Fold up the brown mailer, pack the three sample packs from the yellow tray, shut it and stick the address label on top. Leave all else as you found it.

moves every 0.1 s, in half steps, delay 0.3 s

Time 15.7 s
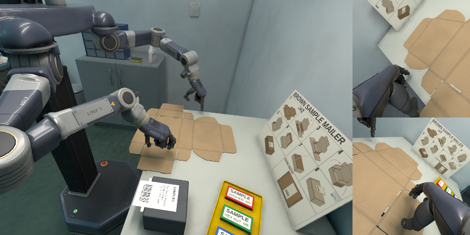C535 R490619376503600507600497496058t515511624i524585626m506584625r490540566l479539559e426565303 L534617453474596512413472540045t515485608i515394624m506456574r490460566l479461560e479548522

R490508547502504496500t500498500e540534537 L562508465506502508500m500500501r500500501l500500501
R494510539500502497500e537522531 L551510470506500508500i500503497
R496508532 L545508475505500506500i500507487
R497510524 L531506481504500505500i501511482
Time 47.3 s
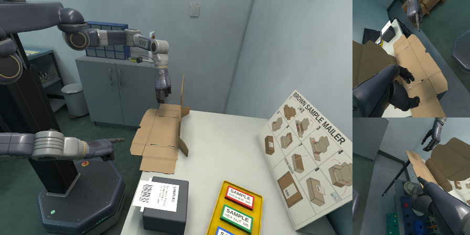C535 R440635366511599512565484575000t532583588i527645595m505540564r490538559l479538555e354566302 L489606445512596524498476597043t515481624i524424625m506423625r490460566l478461559e442551524

R508532556505500496500 L519518458503504497500
R507530552 L519522460
R504516533 L516522463502502499500
L514524467502502499500
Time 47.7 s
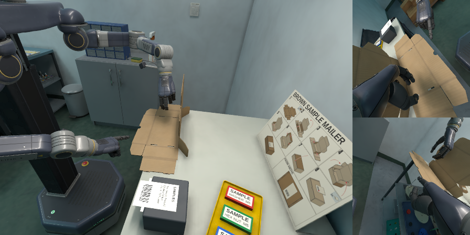C535 R442642379513598515564480574000t532583588i527645595m505540564r490538559l479538555e362574304 L495609434514596525499474597033t515476624i524429625m506428625r490460566l478461559e449551513

R498500501500500497500 L511526473500502500500
L509528479500502500500
L505528488e506508479
R500498500 L502530496
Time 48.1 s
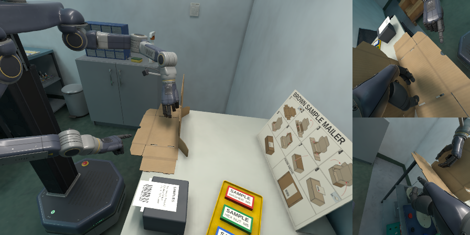C535 R443646384514598516564479574000t532583588i527645595m505540564r490538559l479538555e364582307 L499614426514595527501473596036t515479624i524428625m506428625r490460566l479461559e454554503

L500532500
L498530501
L496518501
L498504501
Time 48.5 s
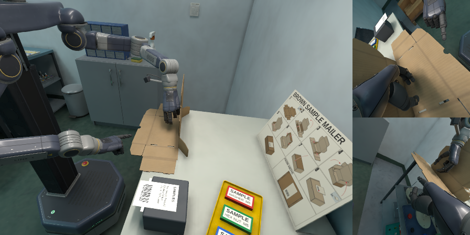C535 R443646384514598516564479574000t532583588i527645595m505540564r490538559l479538555e364582307 L500621423514595527501473596036t515479624i524428625m506428625r490460566l479461559e455556499

hold
L498498501
hold
hold
R498498501 L498498501
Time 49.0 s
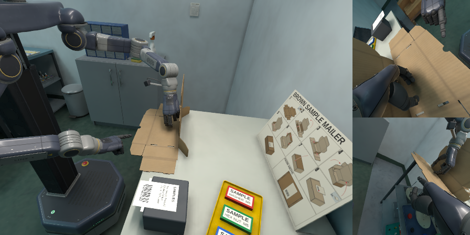C535 R443646384514598516564479574000t532583588i527645595m505540564r490538559l479538555e364582307 L500624423515595527501473596036t515479624i524428625m506428625r490460566l479461559e454559499

L498496501
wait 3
L498502501
L498508501
L498512501
L498512501
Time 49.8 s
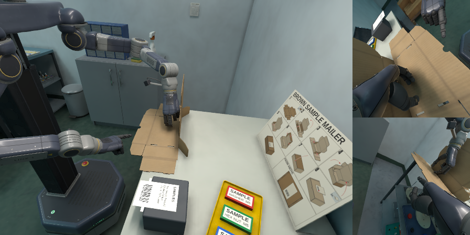C535 R443646384514598516564479574000t532583588i527645595m505540564r490538559l479538555e364582307 L500624423515595527501473596036t515479624i524428625m506428625r490460566l479461559e454559499

L498514504
L498520504i500497501
L498522507503500500500
L499524508i500493502
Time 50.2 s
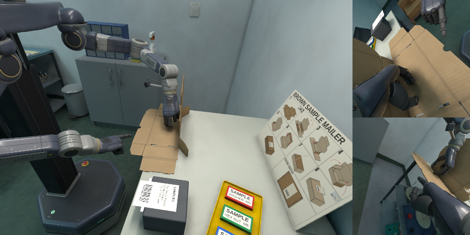C535 R443646384514598516564478574000t532583588i527645595m505540564r490538559l479538555e364582307 L500626423515595526501474596035t515479624i524430624m506428625r490460566l479461559e454560499

L501526510i501491503
Li501489503m500498501
L500524513i501487504
Li501486504m500497501
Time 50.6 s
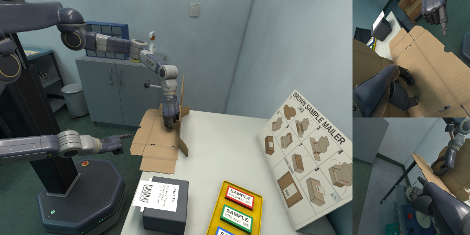C535 R443646384515598516564478574000t532583588i527645595m505540564r490538559l479538555e364582307 L500626422515596525501475597032t515479624i523434623m506429625r490460566l479461559e454561498

Li502484504
R511498501 L500528513i502482503m500497501
R530498501 L500530513i502481503
R544498502 Li502480503
R548500501 Li503478503m501497501
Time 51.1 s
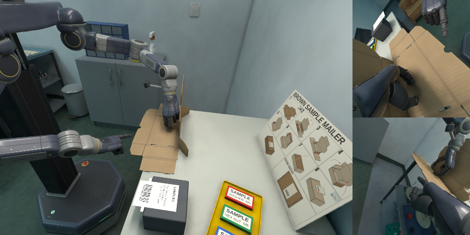C535 R443646384515598516564478574000t532583588i527645595m505540564r490538559l479538555e364582307 L500626422515596524501475597033t515479624i523434624m506428625r490460566l479461559e454561498

R537486500498500501500 Li503477503
R518460500498500501500 Li503476503
R513442500497500503500i499503496 Li504474502
R518436500494500505500i498505493l499500500 Li504473502
